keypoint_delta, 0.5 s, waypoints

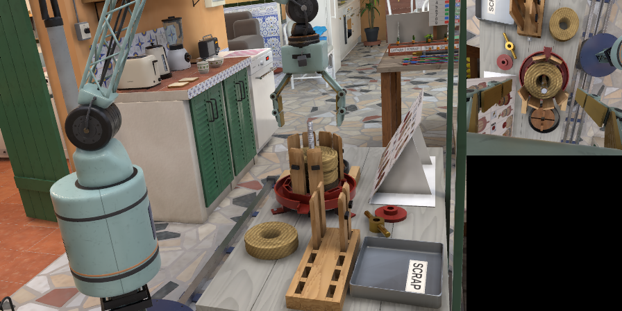R 179 420 1404, -1 100 -1, -93 0 37, 165. Base. Camera 690, -4 33 94, 99 13 0

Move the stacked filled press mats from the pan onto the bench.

R499605498502499505502501503 B500500500
